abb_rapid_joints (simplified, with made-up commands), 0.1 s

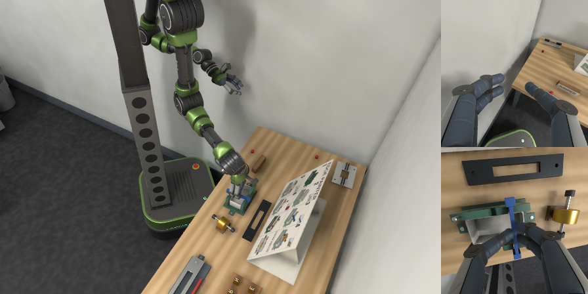R joints 74 -6 95 30 -101 63, 211 -539 77, -6 -16 -99, -72 -68 15, 0, tips 0 -9 144, 12 7 146, -12 8 146. L joints -50 -29 123 25 -34 86, 357 -59 238, 77 -27 -57, -33 -94 0, 34, tips 0 26 145, 12 -25 147, -12 -25 147. Torso joints 764. Base. Camera -84 -1281 1229, 19 65 -74, 96 -27 1
T_ROB_R: MoveAbsJ [74.4,-5.6,95.0,29.8,-100.5,62.9], v10, fine, tool0;
T_ROB_R: g_MoveTo 0.0;
T_ROB_R: Set_thumb [0.0,-9.1,144.3];
T_ROB_R: Set_index [11.5,7.3,146.4];
T_ROB_R: Set_middle [-11.5,7.9,146.0];
T_ROB_L: MoveAbsJ [-49.9,-28.6,122.8,25.2,-33.7,85.9], v10, fine, tool0;
T_ROB_L: g_MoveTo 34.1;
T_ROB_L: Set_thumb [0.0,26.2,145.5];
T_ROB_L: Set_index [11.5,-25.1,146.6];
T_ROB_L: Set_middle [-11.5,-25.0,146.6];
Set_torso [764.1];
Set_base [0.0,0.0,0.0];

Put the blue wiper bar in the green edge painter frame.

T_ROB_R: MoveAbsJ [74.3,-4.9,93.9,29.9,-100.5,63.1], v50, fine, tool0;
T_ROB_R: Set_thumb [0.0,13.1,132.3];
T_ROB_R: Set_index [11.5,-13.6,134.8];
T_ROB_R: Set_middle [-11.5,-11.9,135.2];
T_ROB_L: g_MoveTo 34.3;
T_ROB_L: Set_thumb [0.0,26.4,145.5];
T_ROB_L: Set_index [11.5,-25.4,146.6];
T_ROB_L: Set_middle [-11.5,-25.4,146.6];
Set_base [0.1,0.0,0.0];
